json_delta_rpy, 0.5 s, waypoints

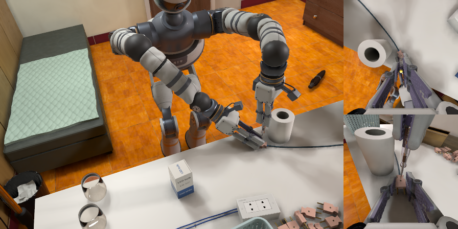R 589 140 26, 51 68 -52, 83 -54 10, 25. L 598 155 128, 0 0 -100, 55 -83 0, 10. Camera 1192 -226 766, -74 11 -66, 24 97 -11

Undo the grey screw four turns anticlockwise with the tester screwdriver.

{"right": {"position": {"x": -0.5, "y": 0.5, "z": -1.9}, "rotation": {"roll": 0.0, "pitch": 0.3, "yaw": 0.1}, "grip": 0.00}, "left": {"position": {"x": 1.2, "y": -1.3, "z": 0.1}, "rotation": {"roll": 0.2, "pitch": -0.3, "yaw": -63.8}, "grip": 0.00}}
